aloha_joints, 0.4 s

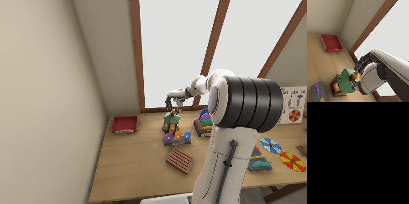R joints 18 17 106 33 48 -92, 646 -66 211, 0 1 -100, 86 52 0, 40, tips 21 36 176, 34 97 178, 9 97 178, -14 57 93, -30 56 83. Torso joints 522. Base. Camera 26 146 819, 76 -9 -64, -12 -99 0
[0.314, 0.297, 1.841, 0.570, 0.831, -1.605, 0.29, 0.021, 0.036, 0.176, 0.034, 0.097, 0.178, 0.009, 0.097, 0.178, -0.014, 0.057, 0.093, -0.030, 0.056, 0.083, 0.522, 0.000, 0.000, 0.000]

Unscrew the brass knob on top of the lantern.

[0.226, 0.191, 1.984, 0.445, 0.470, -0.932, 0.30, 0.021, 0.036, 0.176, 0.034, 0.097, 0.179, 0.009, 0.098, 0.177, -0.014, 0.057, 0.093, -0.030, 0.055, 0.084, 0.522, 0.000, 0.000, 0.000]
